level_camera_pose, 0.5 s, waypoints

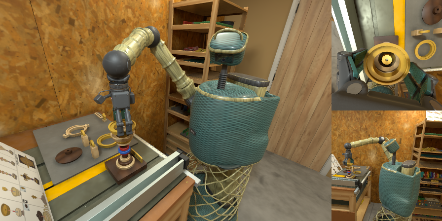R -156 301 504, -1 100 0, -40 -1 92, 101. Base. Camera 1401, 2 41 91, 100 -4 0
R461575376499600500460499592101 B500500500

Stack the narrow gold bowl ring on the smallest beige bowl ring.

R461579376500600501459500591091
